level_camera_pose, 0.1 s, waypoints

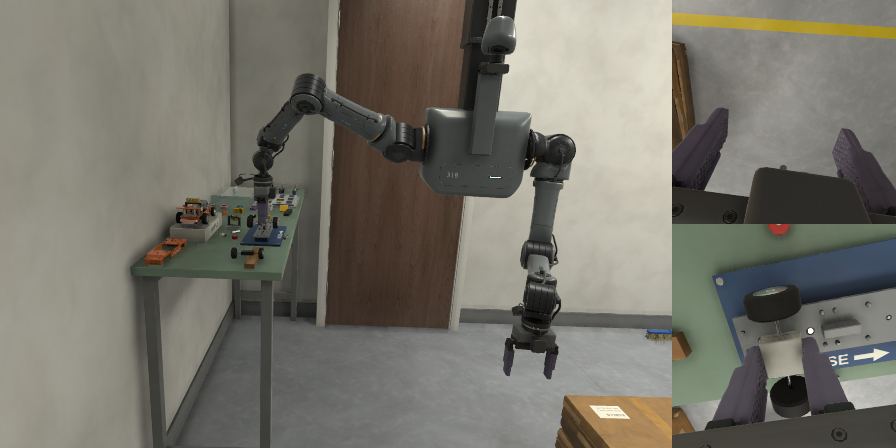R -244 391 1564, 1 100 0, -2 0 100, 33. L 534 642 1048, 0 100 0, -100 0 7, 94. Base. Camera 1325, 1 25 97, 100 -5 0
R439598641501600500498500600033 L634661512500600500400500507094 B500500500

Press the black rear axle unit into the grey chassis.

R439603642501600500498500600000 L634660512500600500400500507094
